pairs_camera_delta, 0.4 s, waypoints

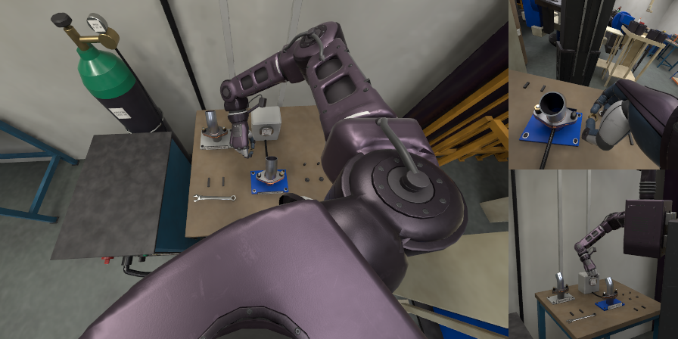R -7 -60 642, 38 47 80, -26 88 -39, 4, tips 14 26 90, 15 48 92, 5 37 57, -8 34 51, -18 34 46. Base. Head -32 66. Camera 735, 0 -41 -91

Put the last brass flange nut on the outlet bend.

position x=+20 y=+60 z=+24 rotation rx=-0.1 ry=-4.0 rz=-11.1 grip=-3 thumb thumb_x=+1 thumb_y=+2 thumb_z=-1 index index_x=+0 index_y=-4 index_z=-2 middle middle_x=+0 middle_y=+0 middle_z=-1 ring ring_x=+0 ring_y=+0 ring_z=+0 little little_x=+0 little_y=+0 little_z=+0 | base forward=+0 left=+0 turn_left=+0.0 | head pan=+0.1 tilt=+0.0
